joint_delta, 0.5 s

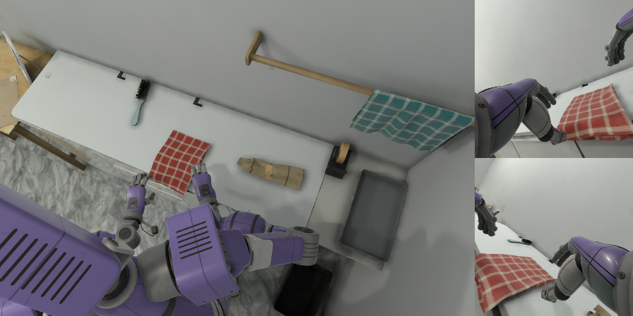R joints 2 52 -42 131 -56 -58 99, 366 -184 888, 61 6 -79, 79 -12 60, 58, tips 15 11 124, 21 83 126, 4 83 126, -13 84 122. L joints 51 39 -91 118 -46 -64 101, 403 1 870, 55 -28 -79, -78 17 -60, 59, tips 15 -10 125, 21 -83 126, 4 -83 125, -13 -84 121. Torso joints 484. Base. Camera -37 -299 1965, 37 -4 -93, -33 -94 -8

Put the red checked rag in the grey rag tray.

R488299429412304400481501t500500500i500500500r500500500 L498535491385297653695501t500500500i500499500m500500500r500501500 B500500500
